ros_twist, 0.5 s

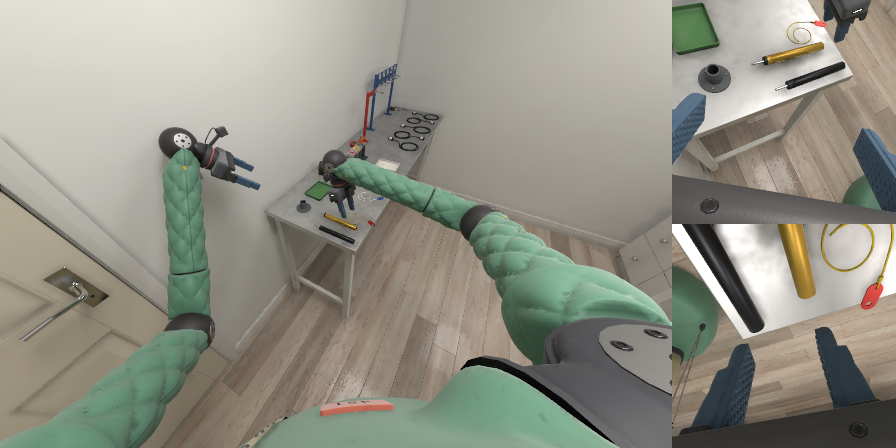R 777 -239 123, -24 -20 -95, 63 -78 1, 46. L 822 85 315, 11 -73 -67, -99 -17 3, 110. Camera 144 -23 738, 67 -18 -72, -25 -97 0

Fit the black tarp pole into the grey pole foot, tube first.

right_twist: {linear: {x: 0.032, y: 0.153, z: -0.034}, angular: {x: -0.16, y: 0.18, z: 0.18}}
right_gripper: {position: 0.046}
left_twist: {linear: {x: 0.000, y: 0.000, z: 0.000}, angular: {x: 0.00, y: 0.00, z: 0.00}}
left_gripper: {position: 0.110}
